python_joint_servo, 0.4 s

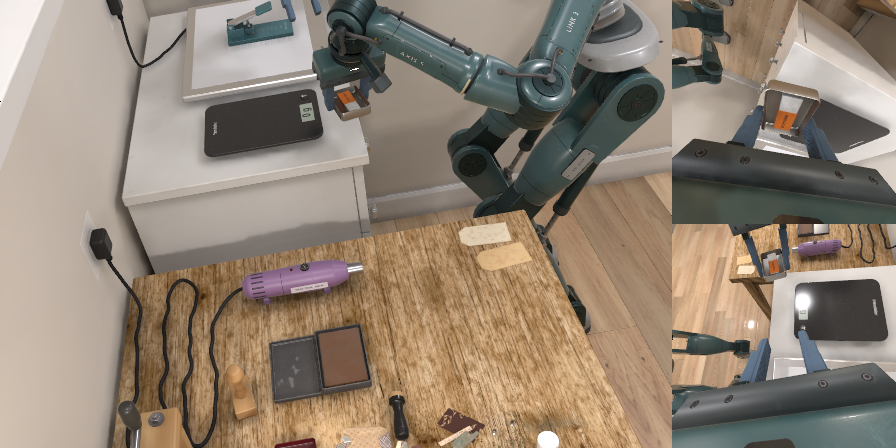R joints 86 10 -69 61 -71 80 -53, 537 77 1021, -14 64 -75, 98 22 1, 40. L joints 53 51 -33 95 85 -100 -45, 491 278 945, 10 -38 -92, 97 22 1, 54. Torso joints 342. Camera 558 1373 1628, -1 -75 -66, -98 12 -12
right.servo_j([1.500, 0.166, -1.207, 1.060, -1.244, 1.391, -0.920])
right.gripper.move(0.040)
left.servo_j([0.921, 0.898, -0.568, 1.659, 1.492, -1.752, -0.779])
left.gripper.move(0.054)
torso.move(0.342)

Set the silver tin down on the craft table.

right.servo_j([1.504, 0.178, -1.203, 1.060, -1.238, 1.404, -0.928])
right.gripper.move(0.060)
left.servo_j([0.754, 1.127, -0.473, 1.580, 1.602, -1.693, -1.051])
left.gripper.move(0.044)
